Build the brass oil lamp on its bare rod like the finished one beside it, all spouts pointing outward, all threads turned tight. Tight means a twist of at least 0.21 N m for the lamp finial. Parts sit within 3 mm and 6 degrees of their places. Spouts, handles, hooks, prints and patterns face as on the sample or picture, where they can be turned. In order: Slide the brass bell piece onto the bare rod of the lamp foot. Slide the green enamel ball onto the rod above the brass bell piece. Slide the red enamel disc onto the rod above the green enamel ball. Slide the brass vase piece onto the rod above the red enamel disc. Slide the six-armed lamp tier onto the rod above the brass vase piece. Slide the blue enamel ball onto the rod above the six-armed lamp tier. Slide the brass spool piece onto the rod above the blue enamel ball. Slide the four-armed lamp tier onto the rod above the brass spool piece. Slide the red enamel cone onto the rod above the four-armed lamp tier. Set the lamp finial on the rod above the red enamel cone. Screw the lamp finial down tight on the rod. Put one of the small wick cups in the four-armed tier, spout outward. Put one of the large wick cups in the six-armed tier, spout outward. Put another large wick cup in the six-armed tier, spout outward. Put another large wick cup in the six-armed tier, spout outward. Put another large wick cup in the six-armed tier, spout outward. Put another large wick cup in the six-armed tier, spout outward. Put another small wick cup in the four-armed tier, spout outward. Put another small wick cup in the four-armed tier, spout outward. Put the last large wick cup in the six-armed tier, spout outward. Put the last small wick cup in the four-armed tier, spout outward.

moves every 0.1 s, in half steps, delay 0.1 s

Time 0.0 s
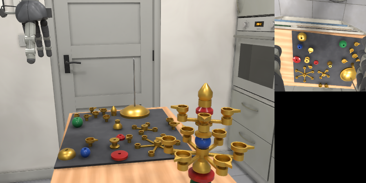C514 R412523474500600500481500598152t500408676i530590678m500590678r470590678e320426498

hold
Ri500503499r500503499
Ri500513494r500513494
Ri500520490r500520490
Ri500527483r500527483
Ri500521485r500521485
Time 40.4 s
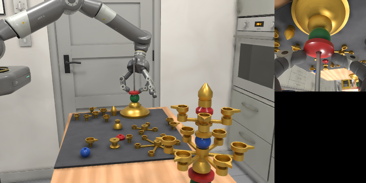C514 R495578555484587454595500468046t500462661i530595676m500531660r470595676e424473555

hold
Rt500510498i500501499m500486495r500502499
R499502502t500499508i500509495m500499509r500510495
Rt500472518i500517491m500528520r500517491
Rt500451515i500523485m500553517r500521487
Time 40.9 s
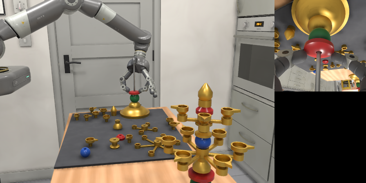C514 R495578555485588454595500468057t500457670i530604672m500537672r470604672e424473555

Rt500455507i500521485m500553506r500516489
Ri500513490m500532498r500513490
Rt500489498i500506495r500509493
Rt500495499m500504499
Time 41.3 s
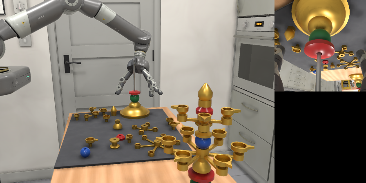C514 R495579555485588454595500468152t500412677i530624658m500589678r470623659e424473555

hold
R502492507t500496499
R508480520t500497499
R513468539t500507499m500491500
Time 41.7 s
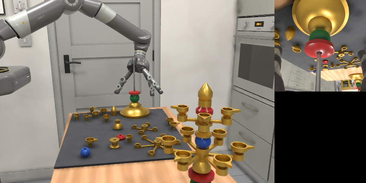C514 R496577557485588454595500468152t500408676i530624657m500590678r470625657e424474556

R518462556500498500500t500512500m500488500
R515456546500496500500m500489500
R504450512500492500500t500509499m500489500
R491448478502490501500t500507499m500489500
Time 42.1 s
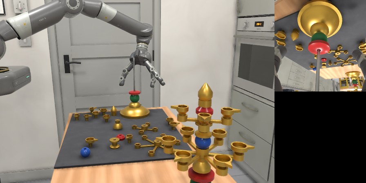C514 R499569566486588454595500470135t500419677i530624657m500577678r470625657e424477559

R484452456502490501500t500507499m500489499
R481460446500492500500t500506500m500489500
R479464446500492500500t500507500m500488500
R478464445500492500500t500508500m500488500
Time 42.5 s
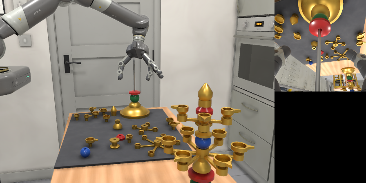C514 R495558555490588454598500478110t500428676i530624657m500561678r470625657e416461552

R478464445500494500500t500509500m500488500
R478464443500494500500t500509500m500488500
R478464445499492502500t500509500m500488500
R476468444499492502500t500509500m500488500
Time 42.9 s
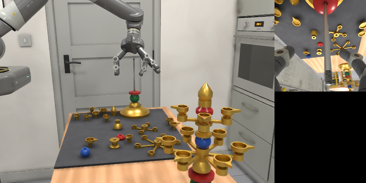C514 R491551544492588454599500483089t500436676i530624657m500548678r470625657e411452547

R472476443500490500500t500510500m500488500
R471496445502488501500t500510500m500488500
R473524452502488501500t500509500m500488500
R478546462500488500500t500511500m500495500
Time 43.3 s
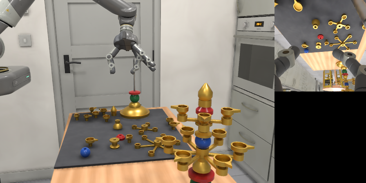C514 R484549530497589454600500493060t500448676i530624657m500532678r470625657e402442539

R482556468500490500500t500512500m500496500
R484560473500492500500t500512500m500498500
R486562474500492500500t500512500
R487564476500494500500
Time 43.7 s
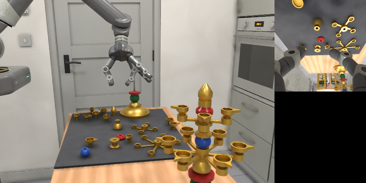C514 R480563524500589454600500500044t500461676i530624657m500528678r470625657e403442538

R489564477500494500500t500505499i500498501m500491498r500498502
R491564478503492499500t500504499i500500499m500499500r500499500
R491564478503492499500t500506499i500500499m500494499
R491562478500492500500t500513497i500496503m500486495r500497503
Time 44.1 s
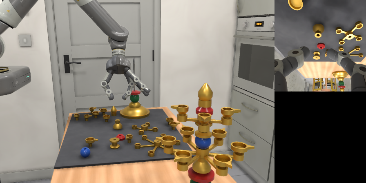C514 R478577519502589454600500505033t500468676i530623657m500524677r470621660e408446538

R494562476500492500500t500501500i500501500m500501500r500503497
R495556479501494498500t500499501i500501500m500508502
R497544480503494499500i500503498r500504496e520516492
R498528487e514510490
